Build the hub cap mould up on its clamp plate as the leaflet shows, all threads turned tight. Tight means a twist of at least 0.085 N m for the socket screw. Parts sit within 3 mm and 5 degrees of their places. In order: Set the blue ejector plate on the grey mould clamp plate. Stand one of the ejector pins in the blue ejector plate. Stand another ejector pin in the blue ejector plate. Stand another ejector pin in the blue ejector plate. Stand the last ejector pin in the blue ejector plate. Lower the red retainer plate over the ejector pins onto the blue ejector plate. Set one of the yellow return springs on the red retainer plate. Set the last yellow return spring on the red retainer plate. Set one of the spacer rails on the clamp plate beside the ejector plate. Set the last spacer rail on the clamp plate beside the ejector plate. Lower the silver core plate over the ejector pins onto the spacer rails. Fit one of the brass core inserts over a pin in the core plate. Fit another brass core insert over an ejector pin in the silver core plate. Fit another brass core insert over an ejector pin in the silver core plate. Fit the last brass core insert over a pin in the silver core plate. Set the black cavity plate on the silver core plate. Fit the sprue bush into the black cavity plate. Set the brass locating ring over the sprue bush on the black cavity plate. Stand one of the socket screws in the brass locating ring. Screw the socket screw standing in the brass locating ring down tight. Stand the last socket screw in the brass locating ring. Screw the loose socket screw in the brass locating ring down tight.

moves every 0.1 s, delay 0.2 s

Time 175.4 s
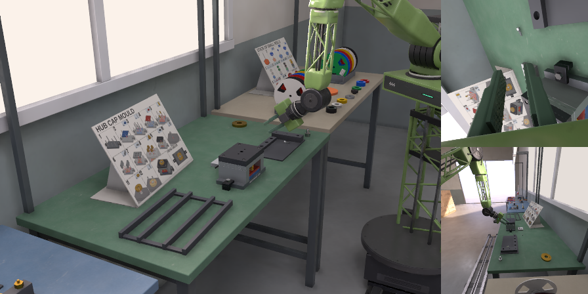C521 R538659712432560542551580468025e596506696

B453462489
B457465490
B463470491
B471475493
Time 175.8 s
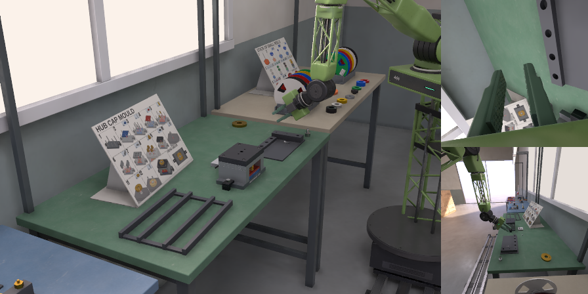C521 R549659744434560544550580466025e606506725

B478481495
B485488496
B494494498
hold
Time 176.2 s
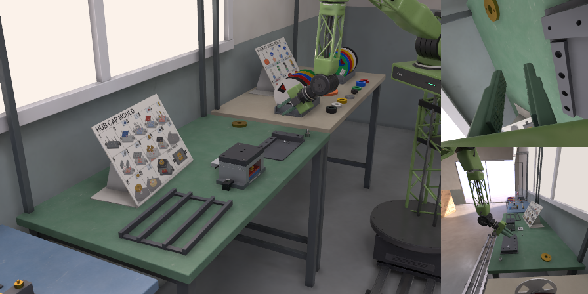C521 R556659764435560546549580465025e613506744

hold
hold
hold
hold
